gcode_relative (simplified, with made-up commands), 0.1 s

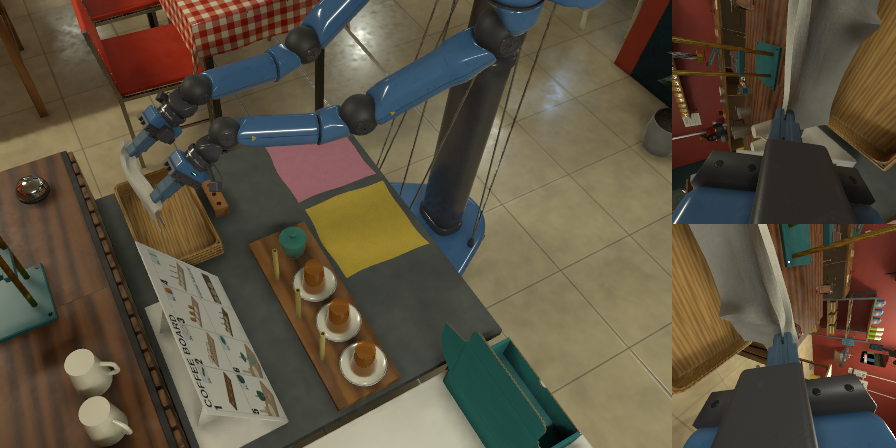R 884 -105 1021, 84 3 -54, 54 2 84, 2. L 876 63 1022, 84 3 -54, -54 -1 -84, 2. Base. Camera 949 1028 2130, -30 -51 -81, -88 47 3

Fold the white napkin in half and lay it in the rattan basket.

T1 G91 G1 X7.8 Y-0.1 Z0.8 A-0.1 B-1.2 C0.2 S2.6
T2 G91 G1 X8.1 Y-0.7 Z0.4 A-0.1 B-0.9 C-0.3 S0.0
